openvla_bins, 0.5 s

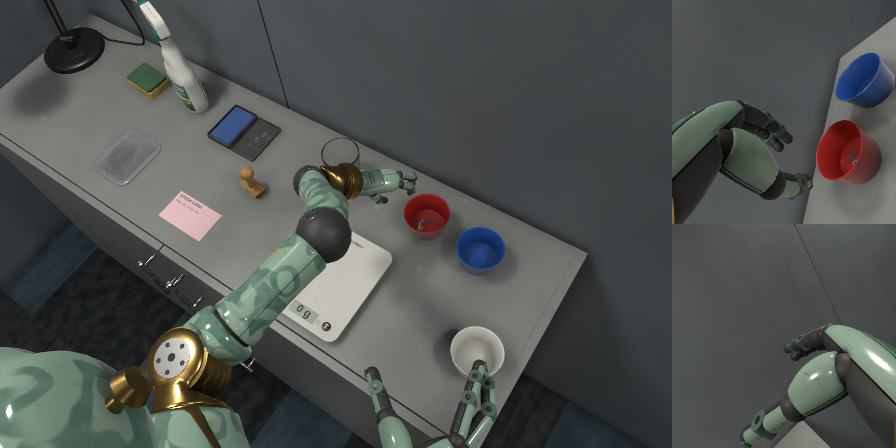R 83 140 518, 7 -75 66, 97 -9 -21, 81, tips 13 -10 103, 18 89 104, 3 90 105. L 113 -55 1046, 38 21 90, -89 37 28, 38, tips 13 -14 104, 18 -64 105, 3 -64 105. Camera 1016, -12 -50 -86

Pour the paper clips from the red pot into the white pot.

128 128 128 128 128 128 255 128 128 128 128 128 128 128 128 128 141 139 157 177 113 162 120 128 128 128 128 128 128 128 128 128
